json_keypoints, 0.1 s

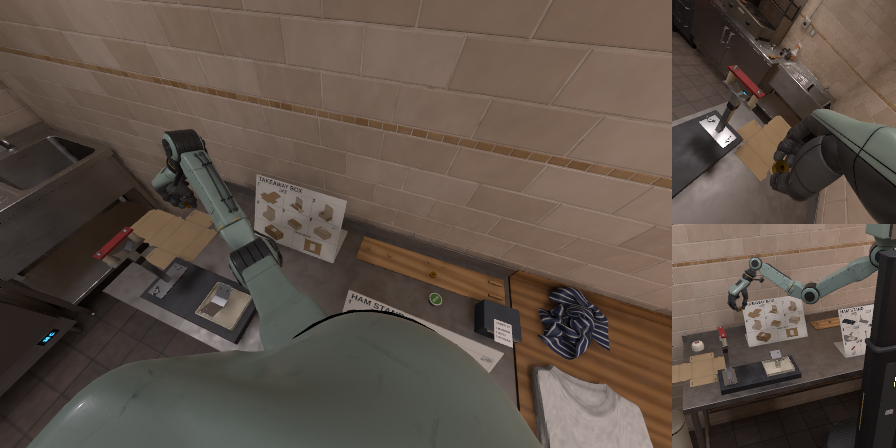R 358 691 360, 7 3 -100, -24 97 1, 17, tips 20 35 149, 31 71 150, 8 73 150, -13 51 67. Base. Head 24 53. Camera 98 30 913, 55 24 -80, 41 -91 0
{"arm": {"points": [350.2, 687.6, 479.6, 362.4, 672.7, 359.7, 353.5, 709.1, 360.1], "thumb": [20.0, 35.4, 148.9], "index": [30.7, 70.7, 149.9], "middle": [7.7, 73.3, 149.6], "ring": [-13.4, 51.4, 67.2]}, "base": [0.0, 0.0, 0.000], "head": [0.418, 0.925]}

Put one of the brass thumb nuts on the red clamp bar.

{"arm": {"points": [313.5, 723.2, 488.5, 321.4, 716.5, 368.4, 315.6, 738.7, 368.9], "thumb": [22.1, 51.4, 144.8], "index": [29.1, 62.7, 147.2], "middle": [8.2, 67.2, 146.5], "ring": [-13.3, 50.6, 67.8]}, "base": [0.1, 0.0, 0.000]}
